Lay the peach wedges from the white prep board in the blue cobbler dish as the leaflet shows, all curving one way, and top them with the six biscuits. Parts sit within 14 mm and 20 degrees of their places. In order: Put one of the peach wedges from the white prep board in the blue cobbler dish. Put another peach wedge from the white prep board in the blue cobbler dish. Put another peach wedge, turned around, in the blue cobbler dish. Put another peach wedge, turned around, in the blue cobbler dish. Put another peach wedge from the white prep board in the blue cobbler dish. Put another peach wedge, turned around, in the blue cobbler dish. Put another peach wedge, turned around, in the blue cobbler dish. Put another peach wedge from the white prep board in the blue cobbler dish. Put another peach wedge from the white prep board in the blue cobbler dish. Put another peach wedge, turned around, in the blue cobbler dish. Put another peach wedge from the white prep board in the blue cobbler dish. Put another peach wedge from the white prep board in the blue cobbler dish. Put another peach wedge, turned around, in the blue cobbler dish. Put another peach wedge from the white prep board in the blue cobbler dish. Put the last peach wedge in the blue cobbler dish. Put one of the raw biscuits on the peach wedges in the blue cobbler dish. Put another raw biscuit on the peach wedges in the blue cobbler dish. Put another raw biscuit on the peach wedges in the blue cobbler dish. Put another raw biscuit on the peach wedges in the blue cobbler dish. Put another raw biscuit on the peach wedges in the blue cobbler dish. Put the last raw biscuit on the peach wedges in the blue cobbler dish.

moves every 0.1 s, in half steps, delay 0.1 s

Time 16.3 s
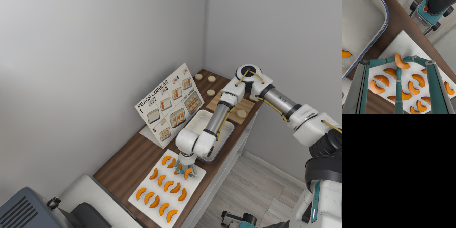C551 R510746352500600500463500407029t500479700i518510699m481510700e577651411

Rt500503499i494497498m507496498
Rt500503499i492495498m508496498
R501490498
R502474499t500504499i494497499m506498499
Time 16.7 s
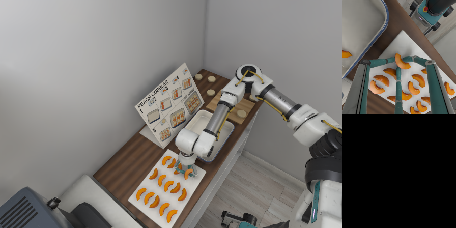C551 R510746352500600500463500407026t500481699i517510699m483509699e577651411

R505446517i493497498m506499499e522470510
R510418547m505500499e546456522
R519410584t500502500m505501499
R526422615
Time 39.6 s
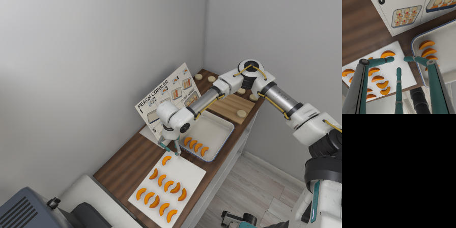C551 R491731374501600499600499501033t500477699i520511699m480511699e576645410

R454536485
R479526492
R493512496
hold
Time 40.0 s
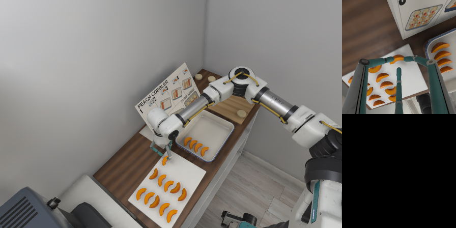C551 R483737371501600500600499498033t500477699i520511699m480511699e567648404

R501500498
hold
hold
R501516498t500497500i502501500m498501500
R501534498
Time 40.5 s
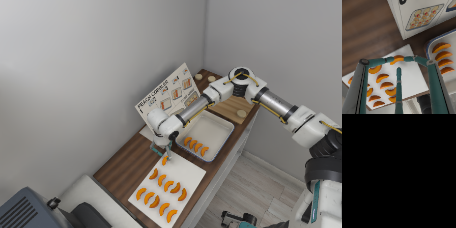C551 R482737371500600500600500498033t500477699i520511699m480511699e567649404

R501546498t500498500
R499544498
R501536498
R501524498
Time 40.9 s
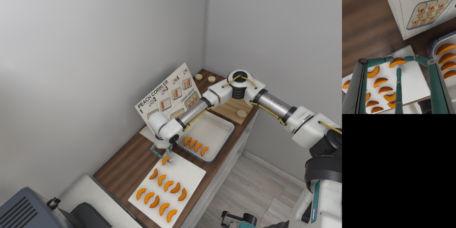C551 R482744371500600500600500498037t500474699i521512699m479512699e567652404

hold
hold
hold
hold
Rt500504500i497498500m504498500
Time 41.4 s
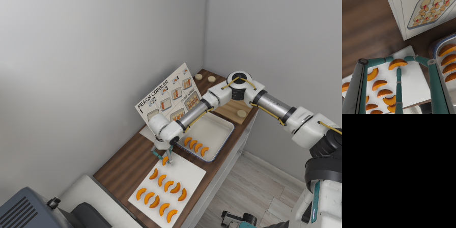C551 R482746371500600500600500498037t500474699i521512699m479512699e567654404

hold
Rt500504500
Rt500504500i497498500m504498500
Rt500499500i497498500m499500500
Rt500499500
Rt500503499m503498499
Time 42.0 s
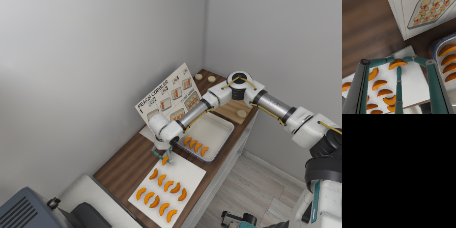C551 R482746371500600500600500498029t500478699i518510699m482511699e567654404

Rt500506499i495498499m507496499
R501490498
R503474497m505497499e502482501
R521448500
R549416504499498496500m505496498
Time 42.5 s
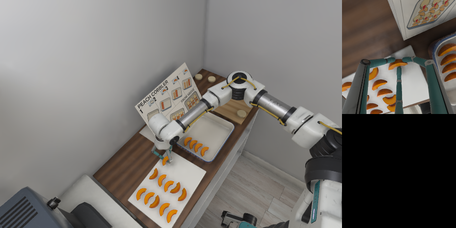C551 R483746371500600500600500498025t500481699i516508699m483510700e567653404

R585408512495496491500i497499499
R618422517490496486500
R640448523487494483500e598478557
R651470524484494480500e606490556
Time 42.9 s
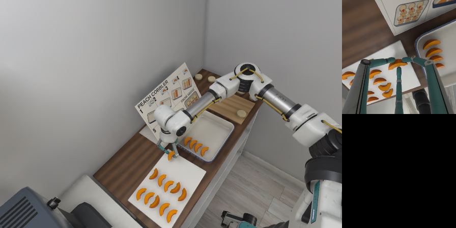C551 R491735373502600498600498499025t500481699i515508699m483510700e575647410

R657486524483492478500e611496553
R659496524483492478500e612504546
R652510522486494479500
R637526520486494481500
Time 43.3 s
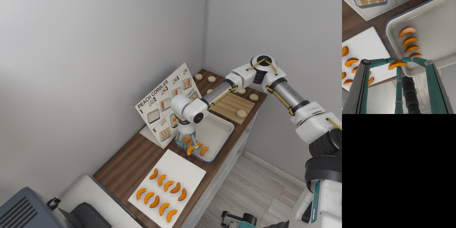C551 R518730377513599489599487504025t500481699i515508699m483510700e593645418

R606540514489496484500
R567544509i497501499m506496498
R534536502496498493500
hold
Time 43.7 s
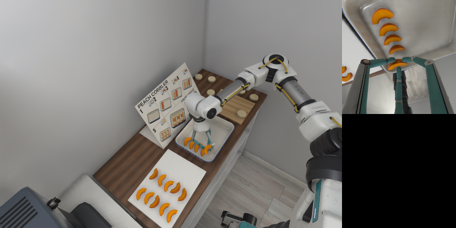C551 R537735380522596483598479507025t500481699i515508699m483510700e606649423

hold
hold
hold
hold
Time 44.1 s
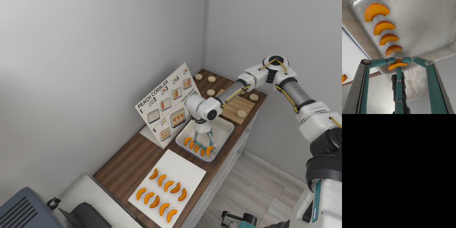C551 R539738380523596483597478508025t500481699i515509698m483510700e607650423

R501516498498494501500
R501532498496488501500
R501542498496486501500
R499540498496488501500e494516500
R501532498
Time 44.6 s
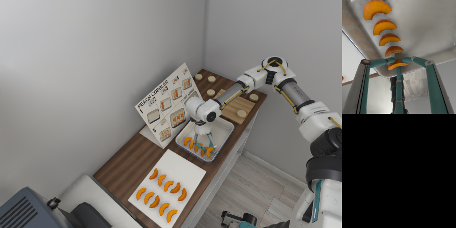C551 R539742380524595482597478513025t500481699i515509698m483510700e606652423

R501522498
hold
hold
Rt500501500i498500500
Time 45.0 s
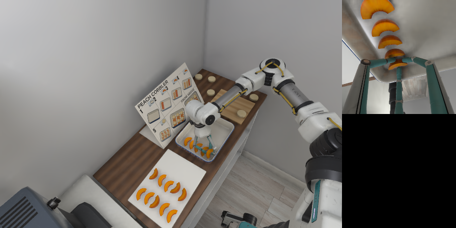C551 R539746380524595482596478516025t500481699i515509698m483510700e605654423

hold
hold
hold
Rt500501500i498500500m504497499
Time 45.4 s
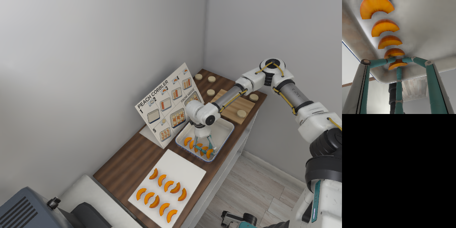C551 R539747380524595482596478516025t500481699i515509699m483510700e605654423

Ri499500500m502499500
Rt500499500i501500500m499500500
Ri501501500m499501500
Rt500498500i502501500m498501500
Rt500498500
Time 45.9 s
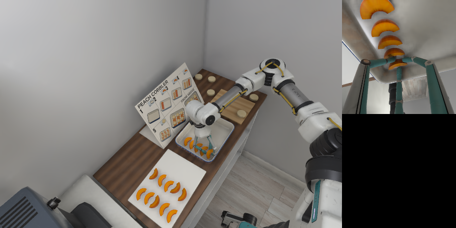C551 R539747380524595482596478516027t500480699i516509699m481511700e605654423

hold
hold
hold
R501492496
R501482496
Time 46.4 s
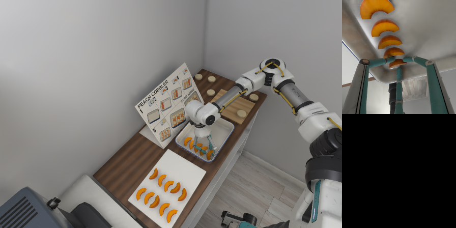C551 R539747380524595482596478516030t500479699i517510699m480512700e605654423

R498464492i502501500
R494450487502504499500t500499500
R489444478506520498500
R485442471513540494500e491468497
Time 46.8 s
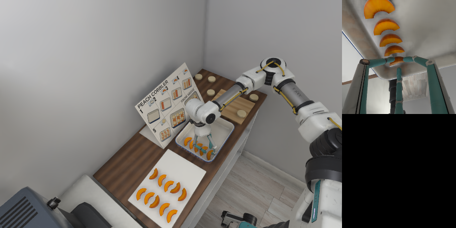C551 R539743379524595482596479516031t500478699i519511699m480512700e605652423

R480446462518564490500i501500500m500500499e479464492
R476454455524584489500e472464490
R472462448528600488500e466466489
R471470446530610487500e466470485
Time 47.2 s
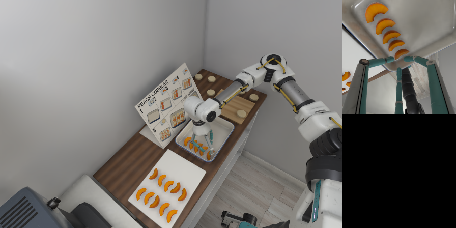C551 R536734374523596483596475486033t500478699i520511699m480512699e602647422

R468476443530618487500e464468484
R468482441530624489500e456468480
R467488439530630489500e456466478
R467492439530634489500e455466476
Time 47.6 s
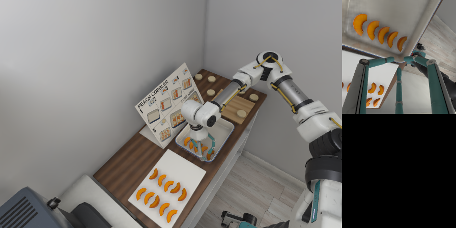C551 R531731367520597485573475436033t500478699i520511699m480512699e595642419

R467494439529638491500e455468474
R467496439527640492500e454470472
R467496439527642492500e456468471
R467498439525644493500e455464467
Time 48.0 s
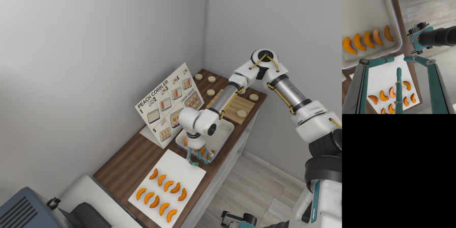C551 R525730357515598489500489401033t500478699i520511699m480512699e588636414

R467496439524646495500e454464464
R467498439522646496500e453462460
R467498439520644498500e454462457
R467498439518644499500e453462453
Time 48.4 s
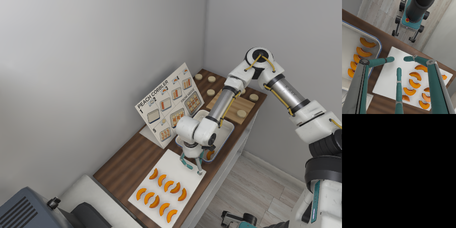C551 R519730348511599492429502430033t500478699i520511699m480512699e579630408

R467498439516642499500e454462451
R467498439515638502500e453464447
R467500439513634502500e455466447
R468502441511630503500e454470443
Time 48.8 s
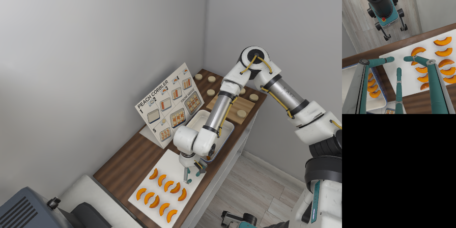C551 R514730339507600495400507500033t500478699i520511699m480512699e571623400

R468510441509626503500e456472442
R468516443507618504500e455476440
R473524452507606504500
R480530462506592505500
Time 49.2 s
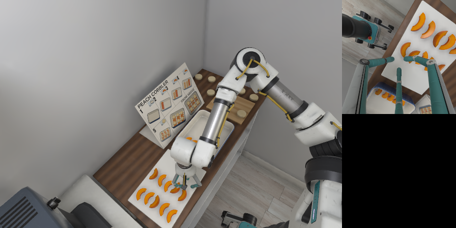C551 R508731330503600498423504564033t500478699i520511699m480512699e564618390

R489530476504570505500
R495524485501548504500
R500514492501526502500
R501506496
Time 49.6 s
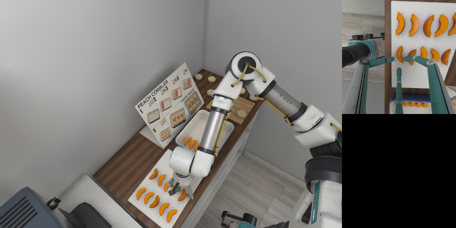C551 R505736326501600500456500590033t500478699i520511699m480512699e559617384

hold
hold
hold
R501518498t500497500i502501500m498501500
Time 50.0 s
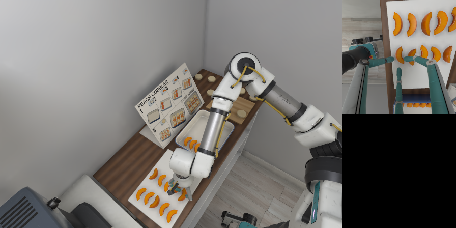C551 R505737325500600500461500592033t500478699i520511699m480512699e558617384

R501536498
R499548498i502501500
R499546498
R499534498501502502500
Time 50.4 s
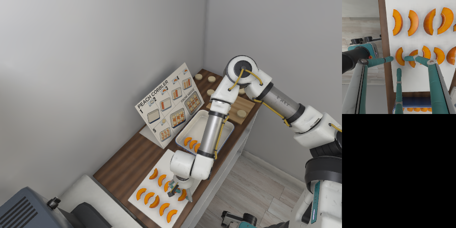C551 R505742325501600500461501592038t500475699i522512699m478513699e557620384

R501524498e489512493
hold
hold
hold
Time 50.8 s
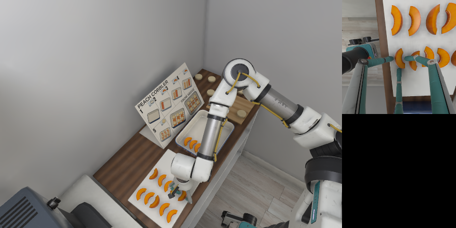C551 R505746325500600500462500592038t500475699i522512699m478513699e555622383

R501500498
hold
Rm499500501
Rt500502500i498499500m501499500
Rt500504500i496498500m503498500
Rm504498500
Rt500504500i496498500
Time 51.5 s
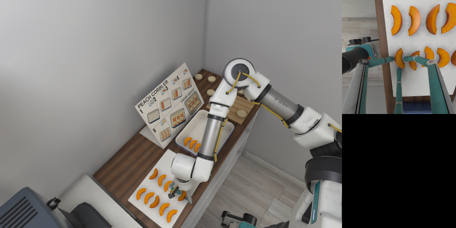C551 R505746325500600500462500592033t500477699i519511699m479512699e555622383

Rt500504500i496498500m503498500
Rt500499500i501500500m503498500
Rm503498500
Rt500504499i496497499m503498499
R501498498t500506499i493496499m505497499
R501486498
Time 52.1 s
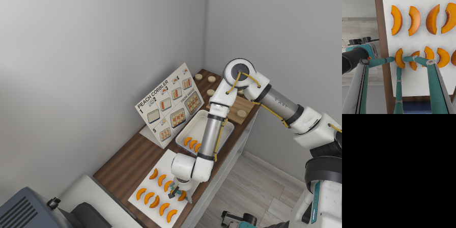C551 R505746325500600500462500592030t500478699i519511699m483510699e555622383

R501468504502496499500
R504440522502484499500i495496498
R509418545502466499500m503500499
R516416575500440500500m502501499
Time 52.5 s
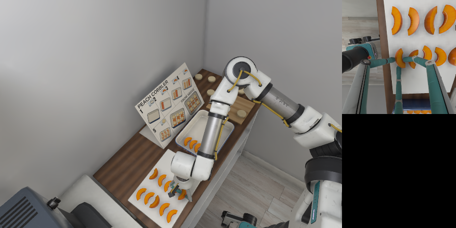C551 R505743326500600500460500592025t500481699i518511700m485508699e557620384

R521430598500414500500e586484579
R524452616502394499500e590502584
R527472626502380499500e590516584
R526486630504370501500e588528580
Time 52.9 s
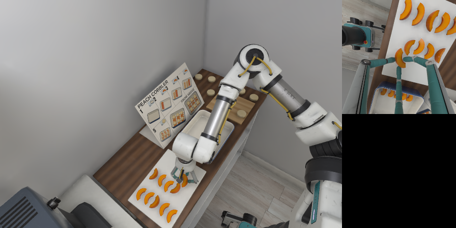C551 R508731340499600500427499569025t500481699i518511700m485509698e569617395

R526492632504364501500e589534576
R528496631504360501500e589538570
R528498631506356498500e590536563
R526498632506356498500e587536556
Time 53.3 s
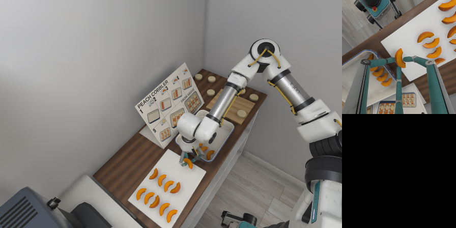C551 R511730359498600501401498513025t500481699i518511700m485509698e584621407

R526498632506356498500i495495498m502501500e586538550
R526498632506358500500e584538544
R526498632508360500500e578538537
R526502632508366500500e572534531
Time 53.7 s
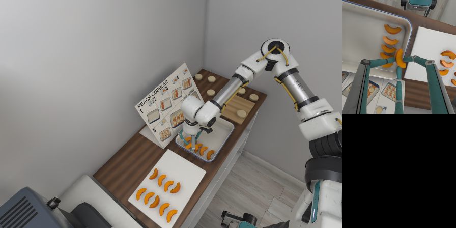C551 R515730383497600501426499432025t500481699i518510700m485509698e598627416

R526508630508372498500e562534526
R524524616508386498500e550534521
R521540594506402498500e539546520
R516546562506426498500e526552517
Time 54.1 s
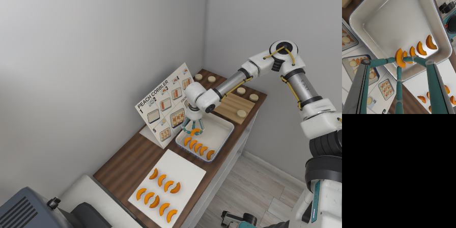C551 R519731404496600502488502401025t500481699i518510700m485509699e608632420

R508542533504450499500i493496498e512550513
R504526513502472499500e509530508
R503512503502486501500e506520505
R502502499e505510503
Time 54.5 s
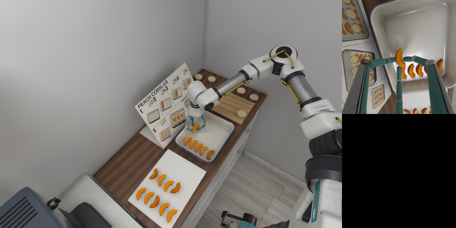C551 R521738412496600503521503402025t500481699i518510700m485509699e611639422

Re502506501
hold
hold
R499514496500506500500
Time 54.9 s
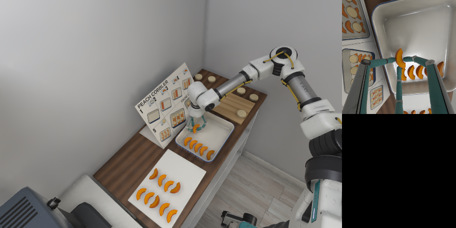C551 R521739413496600503523504403025t500481699i518510700m485509699e612640423

R499532496500510500500
R499542498500512500500
R499542498500512500500
R501532498
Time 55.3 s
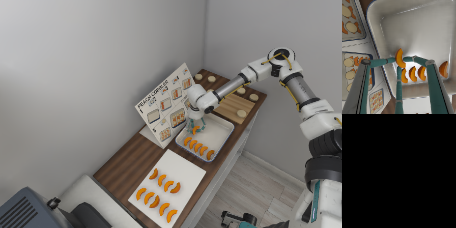C551 R521743413496600503520504402025t500481699i518510700m485509699e610641423

R501522498
hold
hold
hold
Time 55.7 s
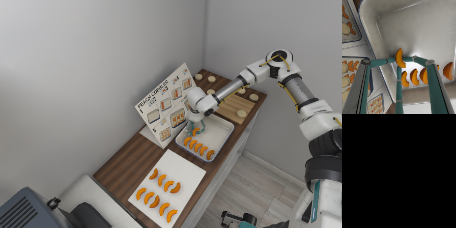C551 R521747413496600503516504401025t500481699i518510700m485509699e609643423

hold
Rt500501500i495497498m501500500
Ri498499500
Rt500499500i501500500m499500500
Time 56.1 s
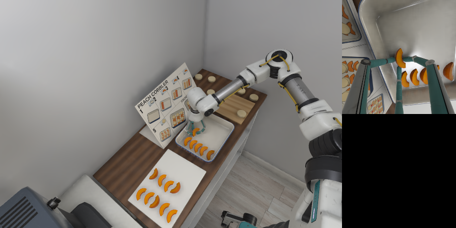C551 R521748413496600503516504401025t500481699i518510699m485509699e609643423

Rt500499500i501501500m499501500
Rt500498500i502501500m498502500
hold
R501496496m499501500
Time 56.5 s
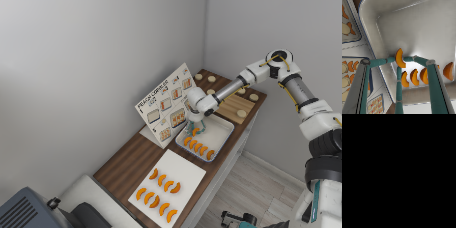C551 R521748413496600503516504401029t500479699i519511699m484510699e609643423

R500480494
R499460488500502500500i501501500
R489426464498516501500i501500500m499500500e498468494
R480404433498534501500t500499500m498500500e484452488
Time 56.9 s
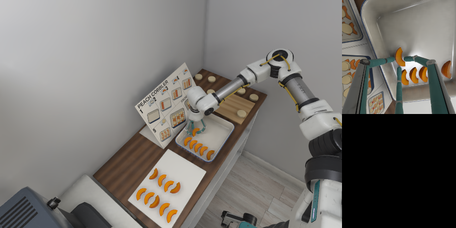C551 R521744412496600503515504401030t500479699i520512700m483511699e610643423

R467406395498556501500e459448481
R460428366496572499500t500499500i499500500m498501501e436450473
R455458347496588499500e413460465
R450478339496596499500e400468459
